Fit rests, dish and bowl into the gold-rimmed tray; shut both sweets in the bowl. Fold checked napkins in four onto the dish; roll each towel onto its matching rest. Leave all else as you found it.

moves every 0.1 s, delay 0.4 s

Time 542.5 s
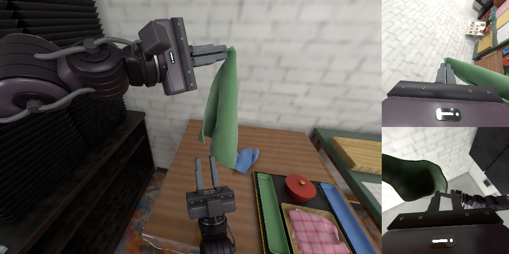C536 R510573316488426566402500482026e588623244 L518516332589497546522591464002e386540283 E512536

hold
hold
hold
hold
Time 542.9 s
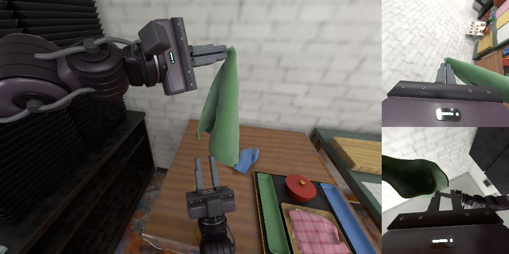C536 R510573316488426566402500482026e588623244 L518516332589497546522591464002e386540283 E512536

R502500498 L502499498
hold
hold
R501499499
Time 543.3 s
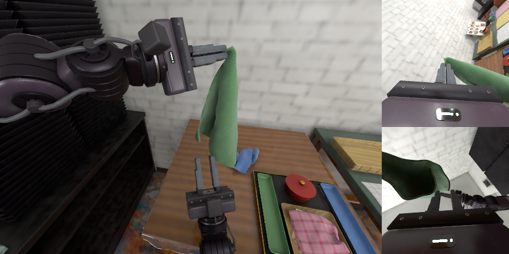C536 R510573316488426566402500482026e588623244 L518516332589497546522591464002e386540283 E512536

hold
hold
hold
hold
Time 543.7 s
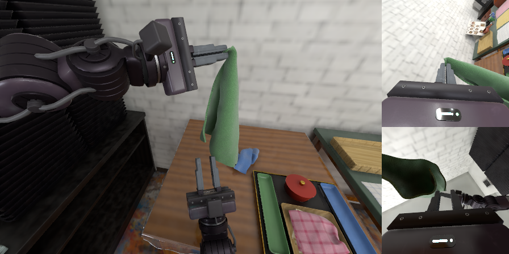C536 R510573316488426566402500482026e588623244 L518516332589497546522591464002e386540283 E512536

hold
hold
hold
hold
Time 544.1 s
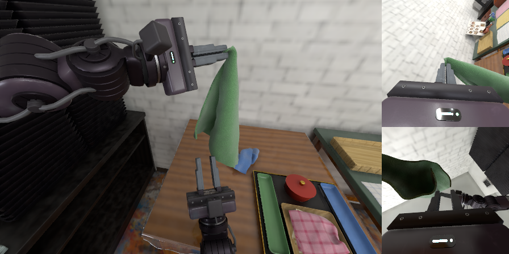C536 R511573316488426566402500482026e588623244 L518516332589497546522591464002e387540283 E512536

hold
hold
hold
hold
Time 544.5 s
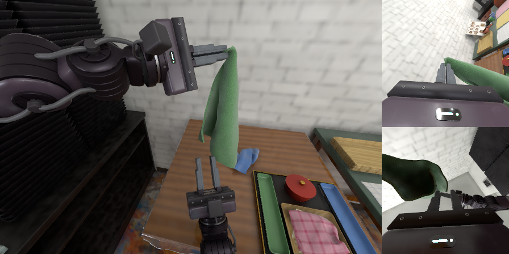C536 R511573316488426566402500482026e588623244 L518516332589497546522591464002e387540283 E512536

hold
hold
hold
hold
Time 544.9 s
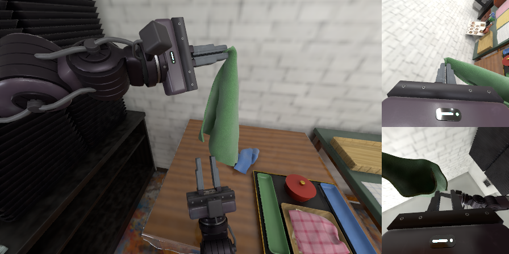C536 R510573316488426566402500482026e588623244 L518516332589497546522591464002e387540283 E512536

hold
hold
hold
hold
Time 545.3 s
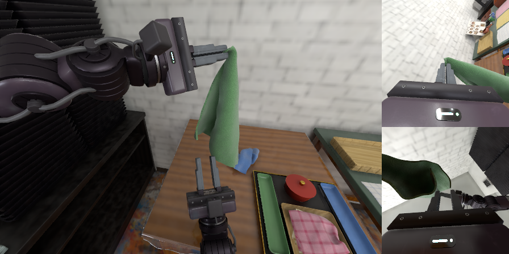C536 R510573316488426566402500482026e588623244 L518516332589497546522591464002e387540283 E512536

hold
hold
hold
hold
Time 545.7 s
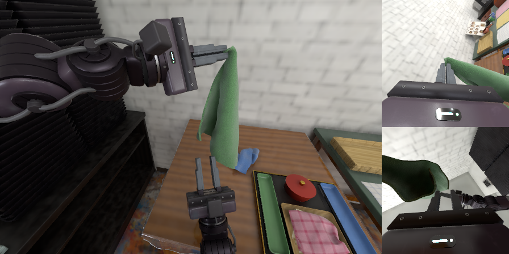C536 R510573316488426566402500482026e588623244 L518516332589497546522591464002e387540283 E512536

hold
hold
hold
hold
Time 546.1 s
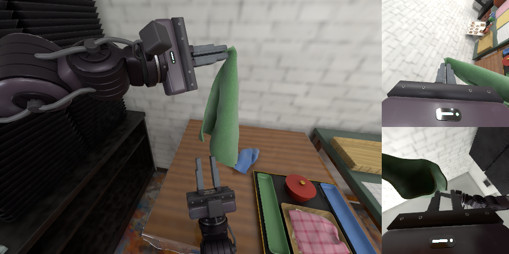C536 R510573316488426566402500482026e588623244 L518516332589497546522591464002e387540283 E512536

hold
hold
hold
hold
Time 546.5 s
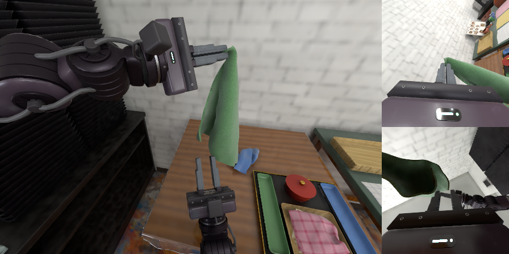C536 R510573316488426566402500482026e588623244 L518516332589497546522591464002e387540283 E512536

hold
hold
hold
hold
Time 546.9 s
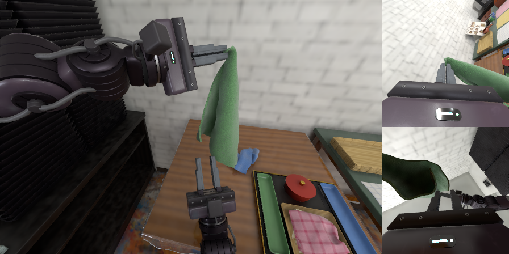C536 R510573316488426566402500482026e588623244 L518516332589497546522591464002e387540283 E512536

hold
hold
hold
hold
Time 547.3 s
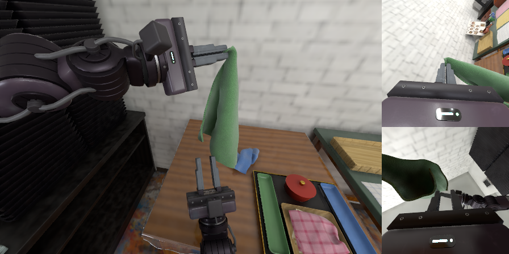C536 R510573316488426566402500482026e588623244 L518516332589497546522591464002e387540283 E512536

hold
hold
hold
hold
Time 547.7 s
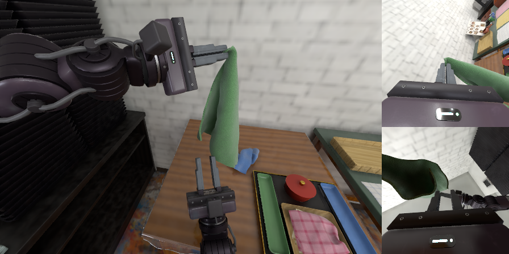C536 R510573316488426566402500482026e588623244 L518516332589497546522591464002e387540283 E512536

hold
hold
hold
hold
hold
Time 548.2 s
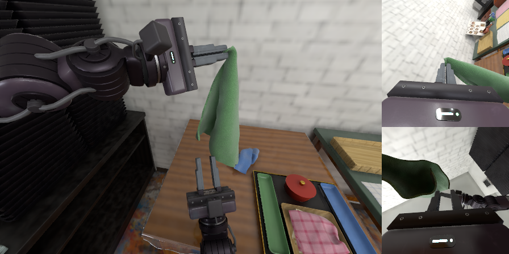C536 R510573316488426566402500482026e588623244 L518516332589497546522591464002e387540283 E512536

R500497500501500500496
R499494501
R498491502502500500500
R497489502503500501500
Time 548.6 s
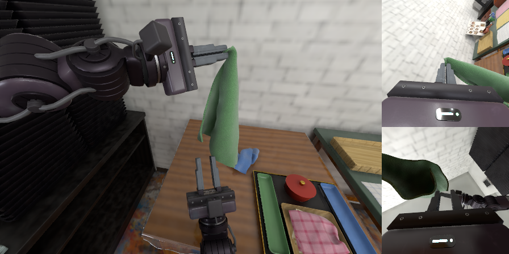C536 R510573316488426566402500482026e588623244 L518516332589497546522591464002e387540283 E512536

R497489503
R497489504502500500500
R498489504502500500500e497496511
R498489505
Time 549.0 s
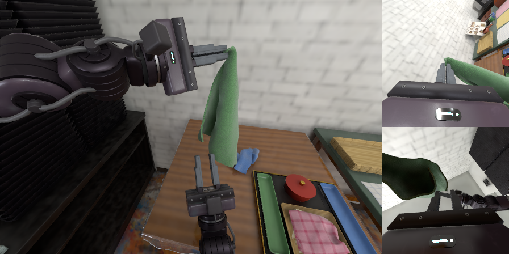C536 R510571316488425565402500482026e588623245 L518516332589497546522591464002e387540283 E512536

R499489505
R500490505
R500492504
R500495503
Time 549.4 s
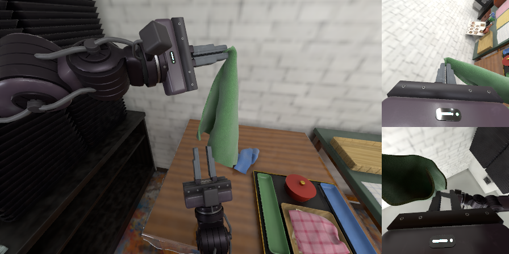C536 R508566319489423562402500482022e586623249 L518516332589497546522591464002e387540283 E512536

hold
hold
R501499499
hold
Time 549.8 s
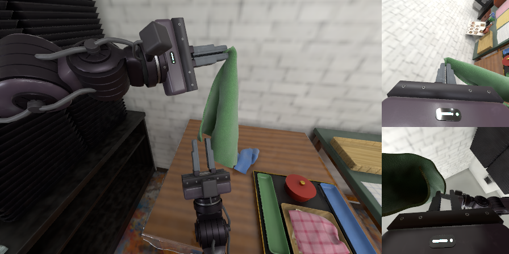C536 R508562321489423562402500482022e585622252 L518516332589497546522591464002e387540283 E512536

hold
hold
hold
hold
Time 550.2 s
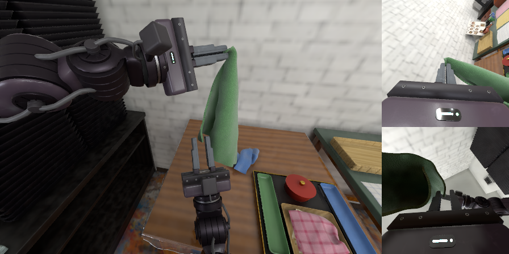C536 R507562322489423562402500482022e584622252 L518516332589497546522591464002e387540283 E512536

hold
hold
hold
R501499498500500500494
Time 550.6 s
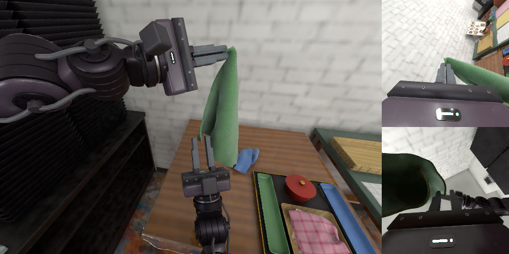C536 R507562322489423562402500482022e584622252 L518516332589497546522591464002e387540283 E512536

hold
hold
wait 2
R500500499501500500494
hold
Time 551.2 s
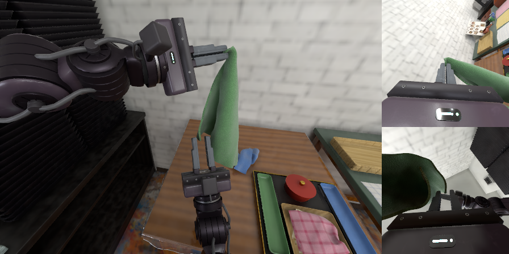C536 R508562322489423562402500482022e585622252 L518516332589497546522591464002e387540283 E512536

R501499499500500500497
hold
R501499499500500500497
hold
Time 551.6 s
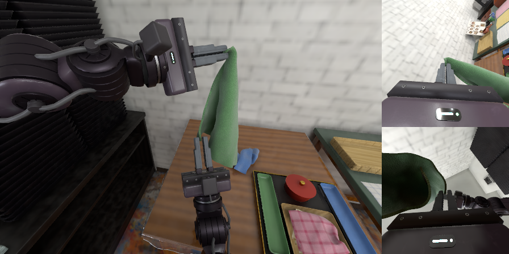C536 R507562322489422562402500482009e584622252 L518516332589497546522591464002e387540283 E512536

hold
R501499498500500500504
hold
hold
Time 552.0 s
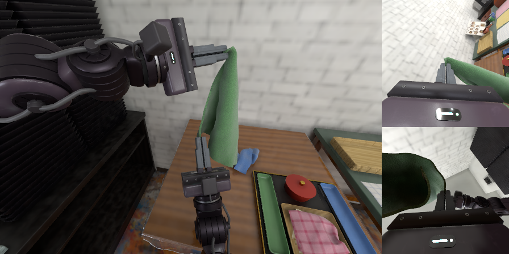C536 R507562322489423562402500482002e584622252 L518516332589497546522591464002e387540283 E512536

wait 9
R502498500504499499500 L501498498500501500500
R503497501508498497500 L500496498500502500500
R504496502512499496500 L499495498500504500500
R504495502516500496500 L499494498500506500500
